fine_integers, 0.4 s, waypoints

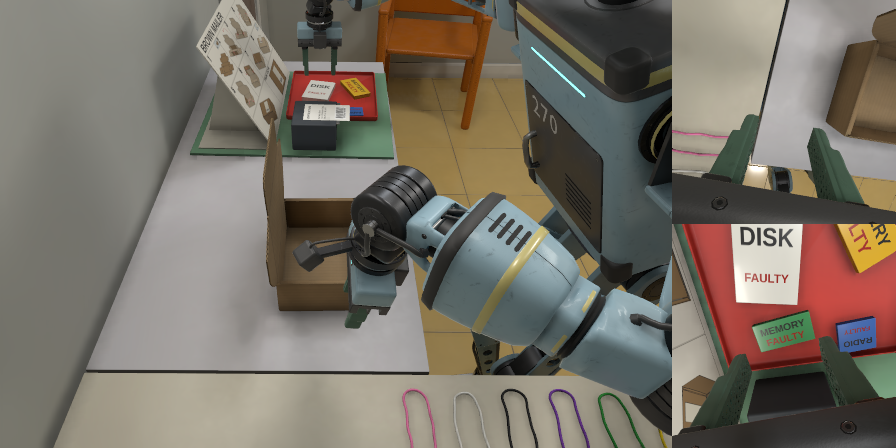R 440 -586 123, 0 0 -100, -99 12 0, 60. L 519 250 183, 15 -19 -97, -15 -97 17, 44. Base. Camera 623 680 733, -13 -73 -67, -98 17 1
43952,-58594,12346,-20838,23477,-54,6007,51914,24960,18339,29428,-1991,2368,4421,0,0,0

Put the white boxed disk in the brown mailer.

43483,-66595,7172,-17833,25945,-124,6007,51922,24984,18215,29454,-1980,2349,4421,-7,7,-1
